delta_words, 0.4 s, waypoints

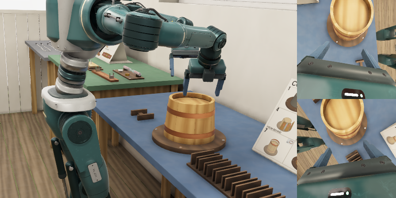R 191 297 1148, -4 90 43, 100 0 9, 100. L 168 297 1439, 5 91 -42, -100 1 -10, 100. Base. Camera 1330, 1 28 96, 100 -4 0

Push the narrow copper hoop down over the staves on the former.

R right 1 up 22 near 9 tipaway 0 L left 1 up 22 away 10 tipaway 0
